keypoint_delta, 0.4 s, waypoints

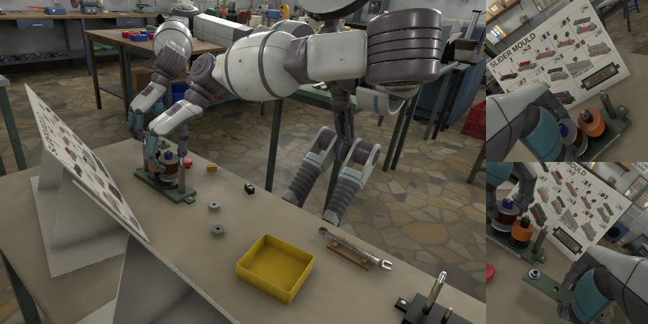R -281 452 1001, 0 100 0, -67 0 -74, 24, tips 21 35 153, 30 79 155, 6 80 155. L -172 424 782, 0 100 0, 78 0 62, 41, tips 21 -26 153, 29 -88 154, 6 -86 154. Base. Camera 514, 3 47 88, 100 -7 0

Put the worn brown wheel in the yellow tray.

R501498501490500488510500511t502522493i499485496m500491497 L504433497490499489513500508t501482496i500514497m500506498 B500500500
